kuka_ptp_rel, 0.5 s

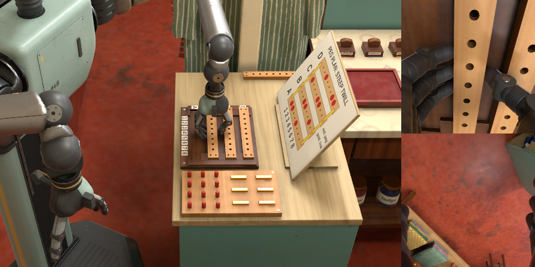R joints 158 59 -144 119 -85 30 45, 421 -382 282, 0 0 -100, 0 100 0, 126, tips 0 -75 145, 23 74 147, 0 74 147, -23 74 147. L joints 95 60 -115 118 -70 -6 -8, 423 304 15, -2 -3 -100, 89 45 -3, 30, tips 0 25 145, 23 -23 146, 0 -22 146, -23 -22 147. Torso joints 774. Base. Camera 1007 -999 1300, -32 67 -67, 90 44 1

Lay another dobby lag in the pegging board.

R: PTP_REL {A1 -0.29, A2 0.14, A3 -0.05, A4 0.27, A5 0.31, A6 -0.36, A7 0.31}
L: PTP_REL {A1 4.56, A2 6.05, A3 -0.81, A4 -2.71, A5 -3.13, A6 3.72, A7 -19.98}
L: GRIP(37.9)
L: SET_thumb({thumb_x 0.0, thumb_y 4.5, thumb_z 0.2})
L: SET_index({index_x 0.0, index_y -6.0, index_z 0.4})
L: SET_middle({middle_x 0.0, middle_y -5.4, middle_z 0.4})
L: SET_ring({ring_x 0.0, ring_y -7.0, ring_z 0.4})
SET_torso({t1 3.3})
